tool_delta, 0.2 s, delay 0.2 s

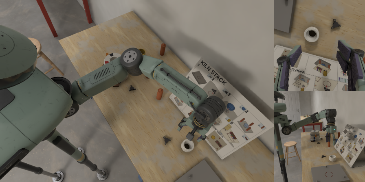R 248 801 262, -1 100 0, -78 -1 63, 80. Base. Camera 1788, 1 86 51, 100 -1 0

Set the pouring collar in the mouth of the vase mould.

R503471571501499499500
